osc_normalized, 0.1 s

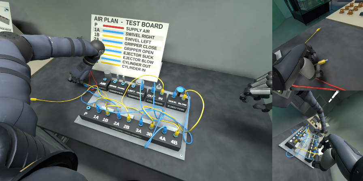R 454 -152 216, 5 42 -90, -18 89 41, 13, tips 17 27 106, 17 67 108, 6 43 74, -10 40 66, -22 39 60. L 461 551 12, 9 36 -93, 97 -24 0, 13, tips 17 -27 107, 17 -67 107, 7 -43 74, -10 -40 66, -21 -39 60. Base. Head 26 49. Camera 121 34 523, 59 29 -75, 44 -90 0

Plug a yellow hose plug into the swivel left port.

[0.000, 0.000, 0.000, 0.000, 0.000, 0.000, 0.73, 0.000, 0.000, 0.000, 0.000, 0.000, 0.000, 0.000, 0.000, 0.000, 0.000, 0.000, 0.000, 0.000, 0.000, 0.000, 0.004, 0.013, -0.038, -0.001, 0.001, -0.008, 0.72, 0.000, 0.000, 0.000, 0.000, 0.000, 0.000, 0.000, 0.000, 0.000, 0.000, 0.000, 0.000, 0.000, 0.000, 0.000, 0.000, 0.000, 0.000, 0.000, 0.000]
